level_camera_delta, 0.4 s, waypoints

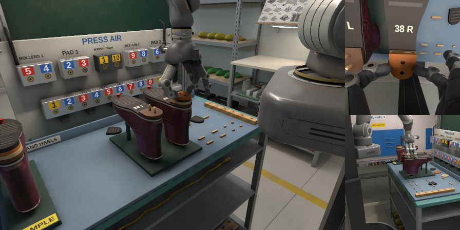R 28 249 692, 0 100 0, 76 0 65, 45, tips 0 -35 158, 30 95 176, 0 33 160, -30 95 176. Base. Camera 479, -1 42 91, 100 2 0

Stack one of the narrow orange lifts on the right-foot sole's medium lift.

R501510499500500500485t500518491i500500500m500472486r500500500
